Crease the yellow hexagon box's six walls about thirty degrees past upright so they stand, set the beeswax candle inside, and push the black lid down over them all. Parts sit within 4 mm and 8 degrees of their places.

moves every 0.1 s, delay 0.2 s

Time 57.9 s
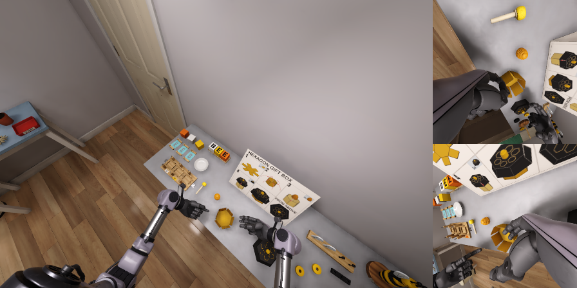C559 R532710259402520504519583552068t515506624i525592626m505588625r489540566l473538559e539657173 L484709271595500469500400500000t533422595i526390621m505460564r489463559l473464555e418654209

R506505513539466470500t500506500i500500499 L483481495500493500500
R508507514537465470500t501521498i500495500m500490499r500500498l500500498 L487482494500493499500
R510509515535465470500t500501500i500498500m500498500r500499500l500500501 L489483494500493499500
R513510517534465468500t500506499i499492500m500495499r500500499l500500499 L490485495500493500500
R515511519533464466500t499490501i500499500m500503501r500500501l500500501 L491486496500494500500
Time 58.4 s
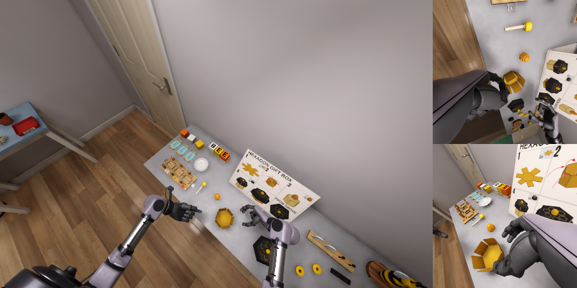C559 R537715265434573482496521598044t516522624i524583626m505579625r489540565l473538559e535657180 L476699268598500481500400500000t533422595i526390621m505460564r489463559l473464555e403648201

R516511520529465468500m500502500 L493488496500495499500
R517511520527467469500 L494489497500495499500
R515512518522473473500t500497500 L496492498
R510515514516480479500
R507512510510486486500
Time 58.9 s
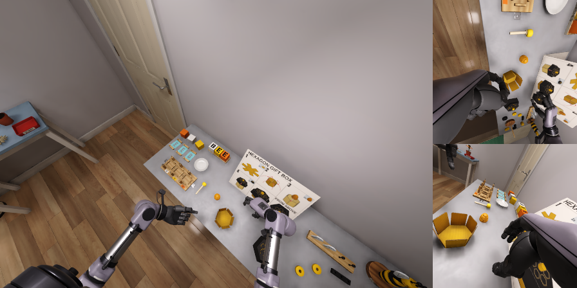C559 R547722277492599506441490580054t515512625i524581626m505582625r489540566l473538559e532657188 L472693267600500490500400500000t533422595i526390621m505460564r489463559l473464555e395642196

R504505504
R501501500501499499500
R500500500
hold
B500502505
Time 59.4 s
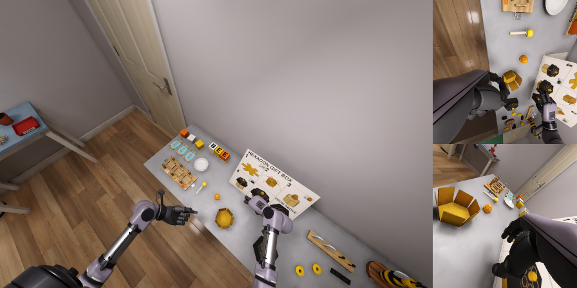C559 R550726280503599515430491571055t515512625i524581626m505582625r489540566l473538559e532657189 L472693267600500490500400500000t533422595i526390621m505460564r489463559l473464555e394642197

B499506518
B498511536
B496515551
B495519562
L499500499 B495521567
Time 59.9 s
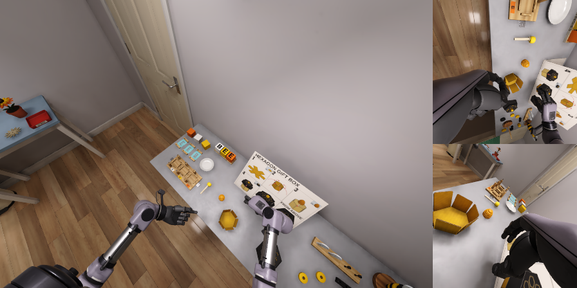C558 R547723284502599515427491567055t515512625i524581626m505582625r489540566l473538559e534654192 L470690267600500495500400500000t533422595i526390621m505460564r489463559l473464555e396639193

B496520566
B496517558
B497514548
B498510532
B499504514
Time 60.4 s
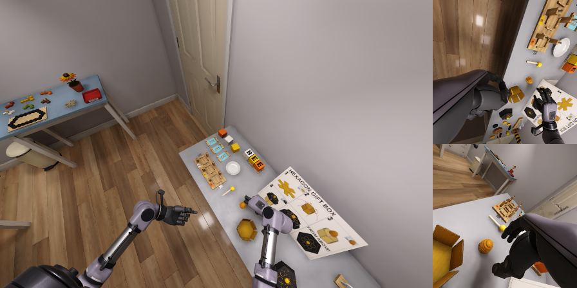C559 R546723284502599515428491568055t515512625i524581626m505582625r489540566l473538559e532654194 L469690268600500494500400500000t533422595i526390621m505460564r489463559l473464555e394640196

hold
hold
hold
hold
hold
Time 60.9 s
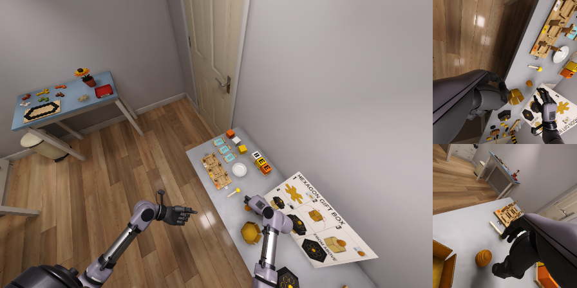C558 R553721281503599515430491571055t515512625i524581626m505582625r489540566l473538559e536652190 L475688268600500490500400500000t533422595i526390621m505460564r489463559l473464555e398637197

R500511500
R499523501
R499530501
R499530501
R499527500
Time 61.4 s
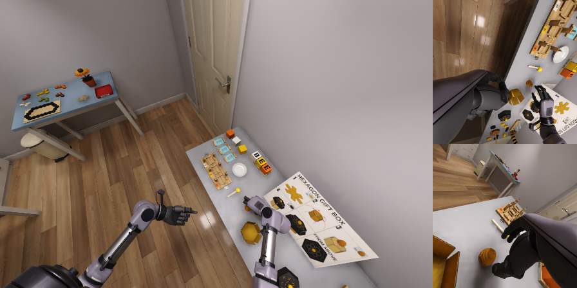C558 R553729281502599515430491571055t515512625i524581626m505582625r489540566l473538559e538652193 L475688268600500490500400500000t533422595i526390621m505460564r489463559l473464555e398637197

R500523500
R500518500
R500513500
R500507500
hold
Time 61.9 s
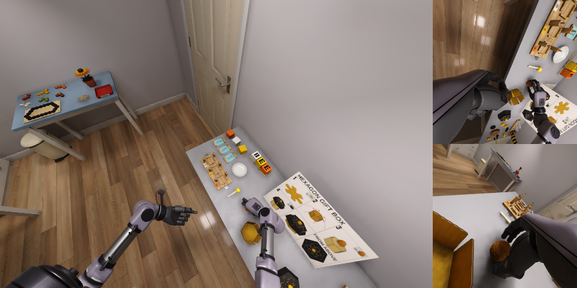C558 R553740281502599515430491571055t515512625i524581626m505582625r489540566l473538559e541651198 L475688268600500490500400500000t533422595i526390621m505460564r489463559l473464555e398637197

hold
Rt500502500i500498500m500499500
Rt500505500i500495500m500495500
hold
Rt500505500i500495500m500495500
Rt500504500i500495500m500495500
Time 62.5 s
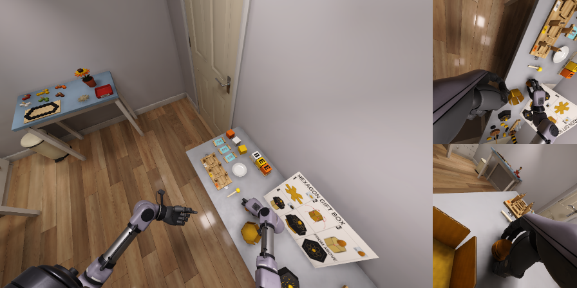C558 R553741281503599515430491571047t515515625i523577626m505578625r489540566l473538559e542651198 L475688267600500490500400500000t533422595i526390621m505460564r489463559l473464555e398637197

Rt500504500i499495500m500495500
Rt500504500i499494500m500495500
Rt500505500i499494500m500495500
Rt500501500i500499500m500495501
Rm500495500
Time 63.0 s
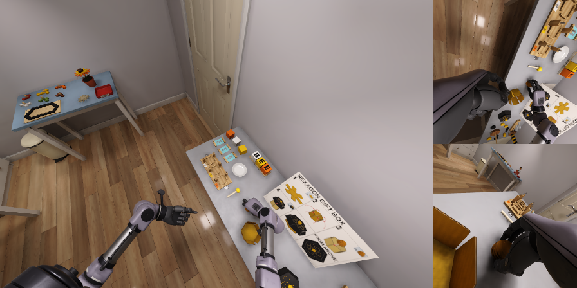C558 R553741281502599515430491571036t515520625i523571626m505571625r489540566l473538559e542651198 L475688268600500490500400500000t533422595i526390621m505460564r489463559l473464555e398637197

Rt501505499i500496499m500500499
Rt501510498i499494498m500499498r500500498l500500499
Rt501512498i499494499m500498499r500500497l500500497
hold
R500500500t501510498m500496499r500500497
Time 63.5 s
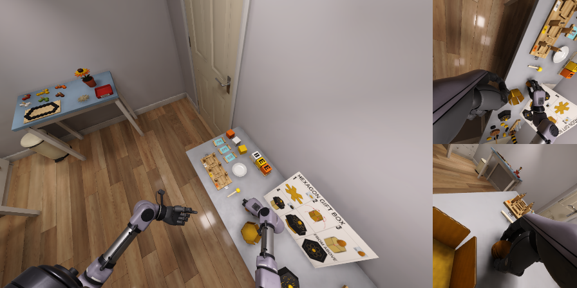C558 R553741281502599515430491571034t515521624i523571625m505570625r489540564l473538558e541651198 L475688267600500490500400500000t533422595i526390621m505460564r489463559l473464555e398637197

Ri499493499r500500497l500500498
Rl500500498
R500498500r500500497l500500498
R500488500500499500500l500500498
R500476500t501511498r500501497l500501498
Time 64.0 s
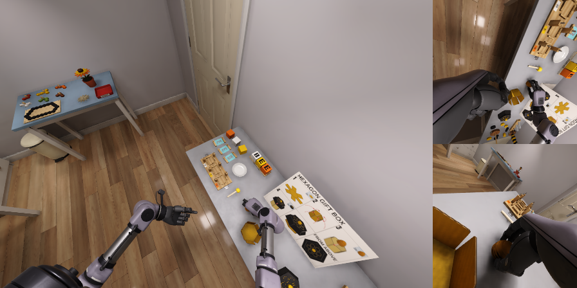C558 R553741281503599515430491571034t515521624i523571626m505569625r489540560l473538555e541651198 L475688268600500490500400500000t533422595i526390621m505460564r489463559l473464555e398637197

R500463500l500501498
R499457497500501500500t501511498i499492498m500496499r500501498l500501498
R499462483500505500500t501512498r500501498
R499475466499509500500r500501499l500501499
R498490454499511500500r500501499
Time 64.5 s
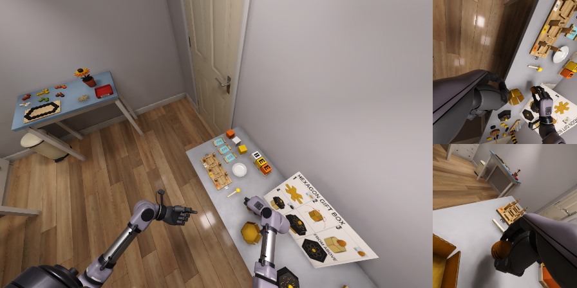C558 R553722278503599515432491572033t515521624i523570626m505569625r488542557l473539552e535652188 L475688268600500490500400500000t533422595i526390621m505460564r489463559l473464555e398637197

R498498452500512500500t501513498l500501499
R498503455500512500500
R499504459500511500500
R499504467500509500500
R499503475500506500500
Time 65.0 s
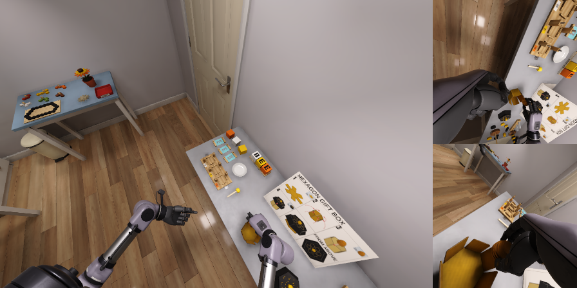C558 R552720255506599514448492585033t514521625i523570626m505569625r488542556l472540551e526648163 L475688267600500490500400500000t533422595i526390621m505460564r489463559l473464555e398637197

R500502487500503500500
hold
R500500500
hold
hold
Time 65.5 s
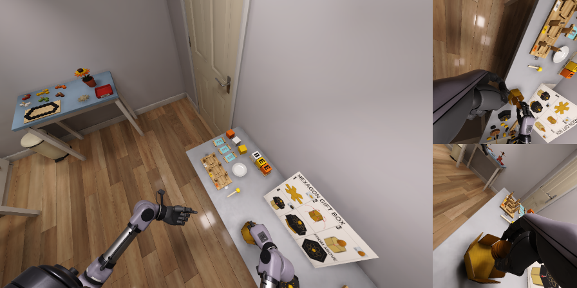C558 R552721248507599513453491588033t514521625i523570626m505569625r488542556l472540551e525646157 L475688268600500490500400500000t533422595i526390621m505460564r489463559l473464555e398637197

hold
R500511501499500502500
R501523501499500505500
R501528500
R501529500500500503500
R500526500
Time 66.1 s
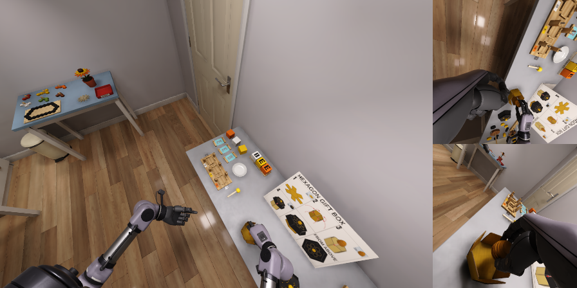C558 R552728248503599512454490588033t514521625i523570626m505569625r488542556l472540551e530647159 L475688268600500490500400500000t533422595i526390621m505460564r489463559l473464555e398637197

R501522500
R500516500
R499512500t501509498i500494499m500497499
R500506500t500503500i500498500m500499500
Rt500499500i500501500m500501500
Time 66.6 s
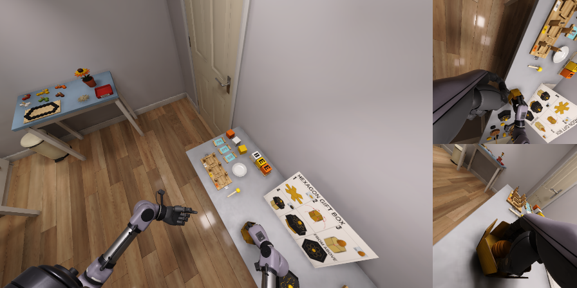C558 R552740248501599512454490588033t514521625i523570626m505569625r488542556l472540551e533649163 L475688267600500490500400500000t533422595i526390621m505460564r489463559l473464555e398637197

hold
Rt500499500i500501500m500501500
Rt500499500m500501500
Rt500497500i500502500m500503500
Ri500502500
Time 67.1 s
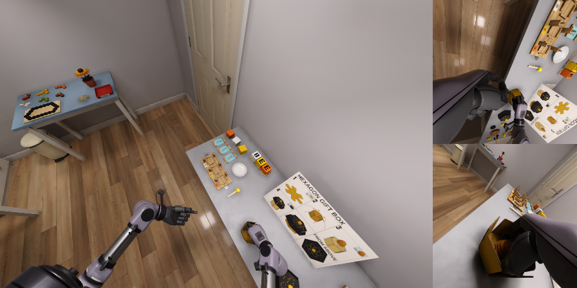C558 R552741248501599512454490588037t514520625i523572626m505571625r488542556l472540551e534649164 L475688268600500490500400500000t533422595i526390621m505460564r489463559l473464555e398637197

Rt500499500
hold
hold
hold
R500486500
R500471500
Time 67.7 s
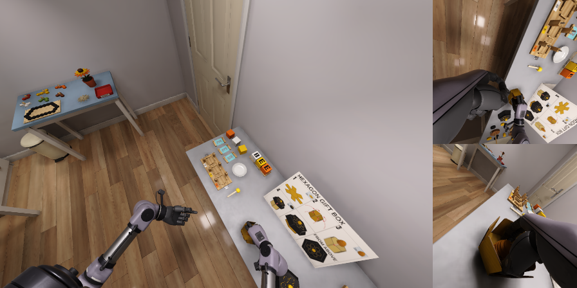C558 R552741248501599512454490588041t514518625i523574626m505573625r488542556l472540551e534649164 L475688267600500490500400500000t533422595i526390621m505460564r489463559l473464555e398637197

R500460500t501501500r500499504l500499503
R501454498499500500500t501504500i500496499m500499500r500498510l501498509
R510460486t501507500i500495499m500496500
R519474473498500500500t500502500i500498500m500499500r500499506
R527485461t500506499i500497500m500497500r500500501l500500501
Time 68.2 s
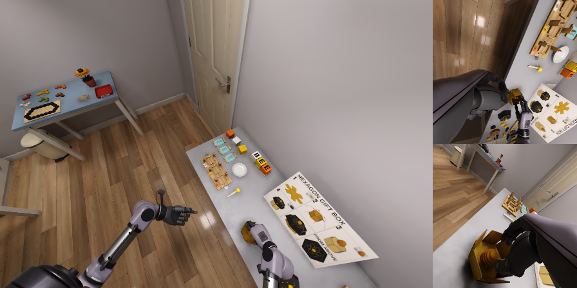C558 R552722247501599512454490588038t515520625i523572625m505573625r489541562l473538556e530646155 L475688268600500490500400500000t533422595i526390621m505460564r489463559l473464555e398637197

R530494458498500499500t500501500i500499500m500499500r500500501
R532499454498500499500t500502500
R531500456498500499500t500506499i500497499m500497499r500500499l500500499
R531500456498500499500t500501500i500499500m500499500r500499500l500500501
R532501455497500499500t500499500l500500501
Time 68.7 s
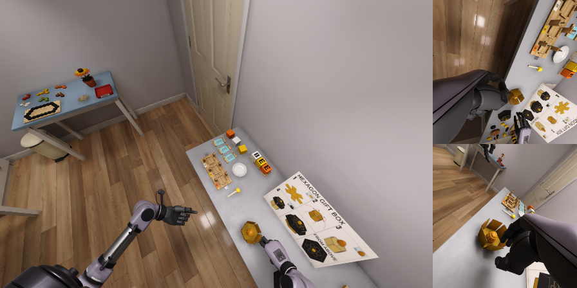C558 R567717226502600508454494589030t515525624i522569625m505570625r489540566l473538559e552635133 L475688267600500490500400500000t533422595i526390621m505460564r489463559l473464555e398637197

R531502456i500501501r500500501
R530503458498500499500
R528503462498500499500
R524505468498500499500
R519507473
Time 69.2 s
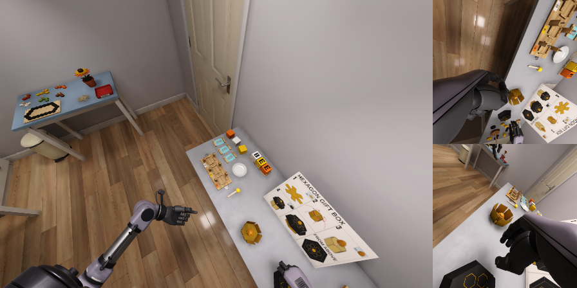C558 R584717202504600504454498589029t515525624i522569626m505569625r489540566l473538560e578615121 L475688267600500490500400500000t533422595i526390621m505460564r489463559l473464555e398637197

R513509481
R507506490
R502502497
hold
hold
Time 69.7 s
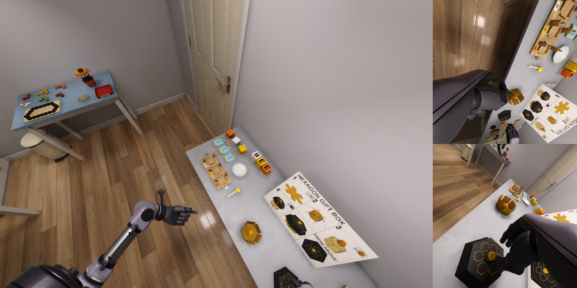C558 R591720192505600503454499589029t515525624i522569626m505569625r489540566l473538560e585609122 L475688268600500490500400500000t533422595i526390621m505460564r489463559l473464555e398637197

R494497509499495500500t500499500i500501500m500501500
R487493518500490500500i500502500
R482492525501486500500t500498500m500502500
R479491529501483500500
R478492531501482500500t500498500i500502500m500502500
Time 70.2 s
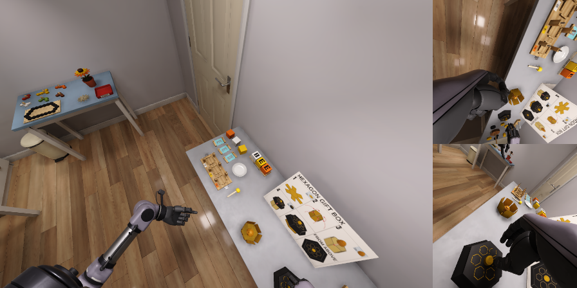C558 R588718197504600503445500584031t515524624i523570626m505570625r489540566l473538560e583613123 L475688268600500490500400500000t533422595i526390621m505460564r489463559l473464555e398637197

R478493531502483500500
R478494532502483501500t500498500i500502499m500502500
R478495532502482501500m500501500
R478496533503482501500t500498500i500502500m500502500
R477497532503482501500t500498500
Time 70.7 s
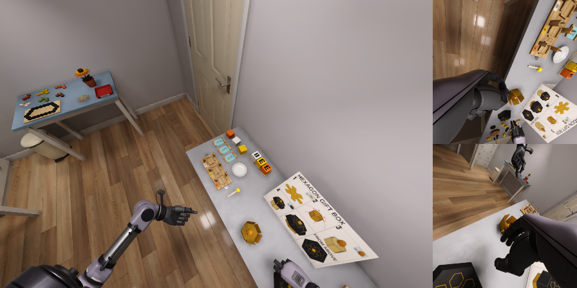C558 R576715213502600507421497562036t515522624i523572625m505572625r489540566l473538560e572629132 L475688267600500490500400500000t533422595i526390621m505460564r489463559l473464555e398637197

R478498531503482501500
R478499531503482501500t500498500i500501500m500502500
R478501532503482501500i500501500
R478502532503482501500
R478504531502483500500t500499500i500501500
